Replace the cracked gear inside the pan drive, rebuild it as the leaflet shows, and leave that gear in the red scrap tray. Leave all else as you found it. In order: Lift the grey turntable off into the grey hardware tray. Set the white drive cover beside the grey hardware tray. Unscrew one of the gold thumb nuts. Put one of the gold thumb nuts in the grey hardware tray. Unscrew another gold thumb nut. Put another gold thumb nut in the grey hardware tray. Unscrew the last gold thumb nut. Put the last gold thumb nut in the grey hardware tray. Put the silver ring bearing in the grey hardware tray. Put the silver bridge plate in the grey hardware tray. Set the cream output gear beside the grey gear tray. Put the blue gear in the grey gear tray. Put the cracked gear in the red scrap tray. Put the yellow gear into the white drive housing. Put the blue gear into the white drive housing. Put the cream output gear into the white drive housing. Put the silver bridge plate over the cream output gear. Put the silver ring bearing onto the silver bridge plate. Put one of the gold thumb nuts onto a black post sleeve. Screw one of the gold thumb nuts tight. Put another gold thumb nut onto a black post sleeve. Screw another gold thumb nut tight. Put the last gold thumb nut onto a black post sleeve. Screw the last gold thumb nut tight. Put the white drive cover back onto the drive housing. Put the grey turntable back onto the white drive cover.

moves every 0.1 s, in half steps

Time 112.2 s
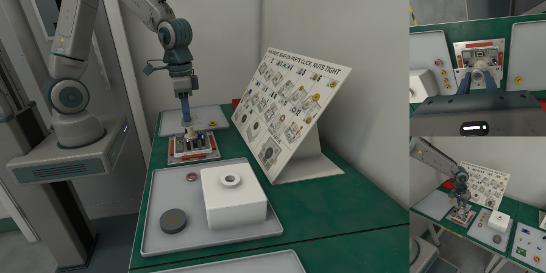C528 R481566406500600500487500599031e421459448

R473492417e508496466
R469502407
R469512404
R470522405
R470532408
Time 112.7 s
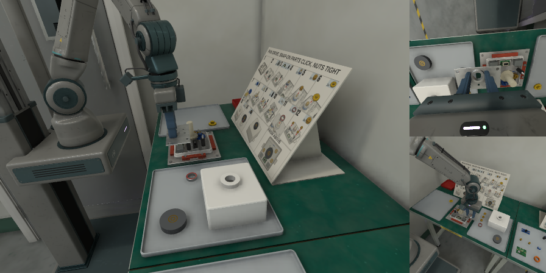C528 R473568382500600501487499599031e426460437

R472544415e554524457
R473556422
R480568438
R486574455
R490564476
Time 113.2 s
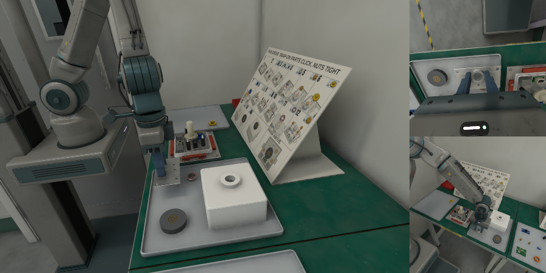C528 R467584363500600500488500599031e441468424

R496546490
R499530499
R500520500
R500510500
R500506500
